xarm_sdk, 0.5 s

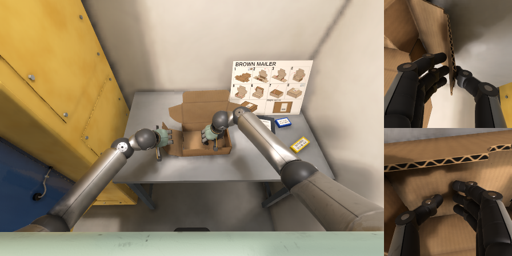R 602 -94 874, 23 10 -97, -6 99 9, 15, tips 0 -17 145, 23 16 146, 0 15 147, -23 15 147. L 572 132 937, 56 -14 -82, 2 99 -16, 2, tips 0 15 146, 23 -11 147, 0 -5 147, -23 -8 147. Base. Head 0 54. Camera 121 3 1643, 58 0 -81, 0 -100 0
right.set_servo_cartesian([601.8, -94.4, 874.4, 174.7, 13.4, -177.7])
right.set_gripper_position(98)
right.move_thumb(0.0, -17.2, 145.0)
right.move_index(23.0, 15.8, 146.1)
right.move_middle(0.0, 15.0, 146.8)
right.move_ring(-23.0, 15.3, 146.5)
left.set_servo_cartesian([572.2, 131.7, 937.1, -168.9, 33.5, -175.0])
left.set_gripper_position(13)
left.move_thumb(0.0, 14.6, 145.6)
left.move_index(23.0, -11.5, 146.6)
left.move_middle(0.0, -5.0, 147.1)
left.move_ring(-23.0, -7.7, 146.9)
base.move(0.0, 0.0, 0.0)
head.move(-0.1, 54.4)

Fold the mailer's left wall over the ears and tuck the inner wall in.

right.set_servo_cartesian([600.0, -100.9, 856.5, 176.5, 14.1, -177.5])
right.set_gripper_position(104)
right.move_thumb(0.0, -18.0, 145.5)
right.move_index(23.0, 20.4, 151.1)
right.move_middle(0.0, 15.4, 146.9)
right.move_ring(-23.0, 15.6, 147.0)
left.set_servo_cartesian([577.7, 71.0, 974.0, -181.0, 33.9, -175.8])
left.set_gripper_position(2)
left.move_thumb(0.0, -10.5, 132.7)
left.move_index(23.0, 1.3, 141.5)
left.move_middle(0.0, 9.6, 139.5)
left.move_ring(-23.0, 4.6, 140.8)
base.move(-0.1, 0.0, 0.0)
head.move(-0.2, 54.4)
